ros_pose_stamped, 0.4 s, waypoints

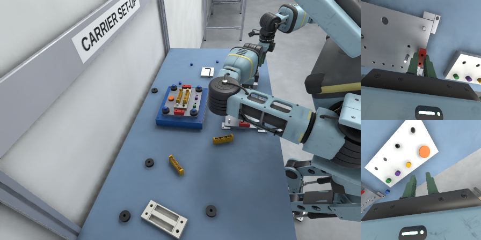R 450 -307 76, 1 0 -100, 0 -100 0, 25. L 433 -64 42, 0 0 -100, 40 -92 0, 15. Base. Camera 195 707 670, 46 -53 -71, -81 -58 -9
right_pose: {position: {x: 0.4502, y: -0.3071, z: 0.0764}, orientation: {x: 1.000, y: -0.001, z: 0.003, w: 0.001}}
right_gripper: {position: 0.0254}
left_pose: {position: {x: 0.4330, y: -0.0643, z: 0.0424}, orientation: {x: -0.979, y: -0.204, z: 0.000, w: 0.002}}
left_gripper: {position: 0.0148}
base: {forward: 0.0000, left: 0.0000, turn_left: 0.000}

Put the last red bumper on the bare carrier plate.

right_pose: {position: {x: 0.4502, y: -0.3070, z: 0.0764}, orientation: {x: 1.000, y: -0.001, z: 0.003, w: 0.001}}
left_pose: {position: {x: 0.4335, y: -0.0638, z: 0.0318}, orientation: {x: -0.979, y: -0.204, z: -0.001, w: 0.001}}
left_gripper: {position: 0.0000}
